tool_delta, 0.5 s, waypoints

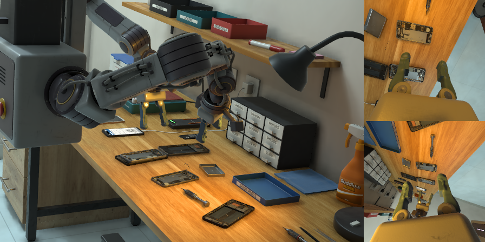R 120 465 1431, -2 87 50, -59 39 -70, 51. L -21 533 1649, 22 94 -27, -81 2 -58, 55. Base. Camera 688, 3 30 95, 99 -11 0

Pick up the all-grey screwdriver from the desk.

R509492514520461423487 L585489571499527497493 B500500500
